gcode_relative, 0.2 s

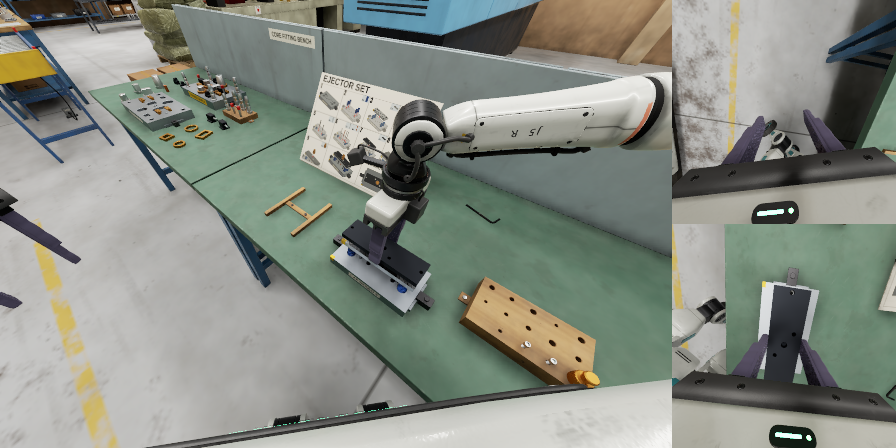R 415 -146 99, 1 0 -100, 66 -75 0, 58. L 376 441 171, 0 0 -100, 87 -50 0, 72. Base. Head -7 49. Camera 148 -9 496, 65 -8 -75, -12 -99 0

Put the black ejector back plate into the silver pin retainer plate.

T1 G91 G1 X-0.1 Y-0.3 Z-7.7 A0.0 B0.0 C0.0 S47.5
